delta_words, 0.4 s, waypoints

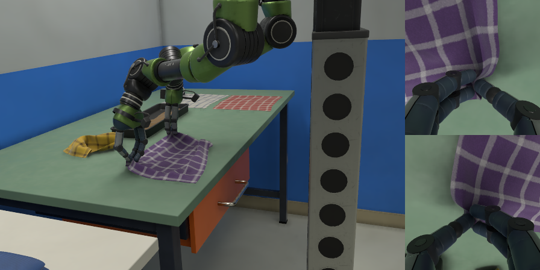R -120 351 1273, -12 99 -10, -12 -12 -99, 0, tips 0 -6 145, 12 6 147, -12 6 147. L -221 366 1065, -1 100 5, -72 3 -70, 0, tips 0 11 145, 12 -4 147, -12 -4 146. Base. Camera 1204, -1 28 96, 100 5 0

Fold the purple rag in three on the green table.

R left 24 up 58 away 6 tipaway 2 ccw 2 tipleft 6t500515493i500487494m500488494 L left 18 up 68 away 1 tipaway 7 ccw 1 tipleft 5 open 1t500487494i500512495m500509496 B500500500
